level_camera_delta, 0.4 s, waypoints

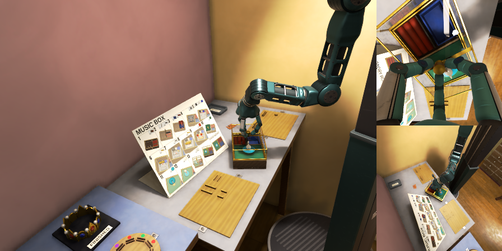R 204 617 1004, 1 100 2, 39 1 -92, 24, tips 0 -21 151, 18 11 152, -16 9 151. Base. Camera 734, -5 48 87, 99 10 0

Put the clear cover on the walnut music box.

R500456500500500500503t500499501i501500501m498501501 B500500500
